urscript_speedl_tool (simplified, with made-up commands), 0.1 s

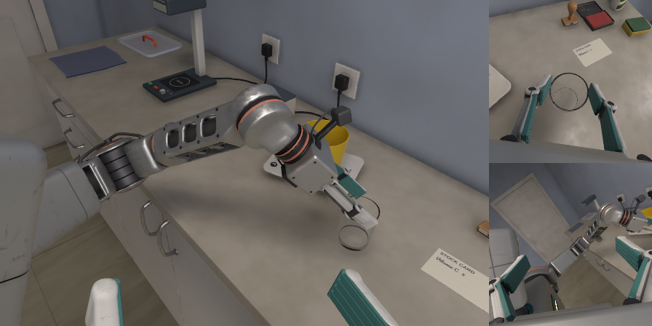R -4 197 133, -36 7 93, 87 38 31, 144. L 207 482 497, 71 71 0, 0 0 -100, 68. Camera 1520, -1 61 79, 100 1 0

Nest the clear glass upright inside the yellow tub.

right: speedl(in_tool([0.000, 0.000, -0.001, 0.00, 0.00, 0.00]), a=5)
right: rq_move(0)
left: speedl(in_tool([0.124, -0.157, -0.125, 0.17, -0.02, -0.16]), a=5)
left: rq_move(153)
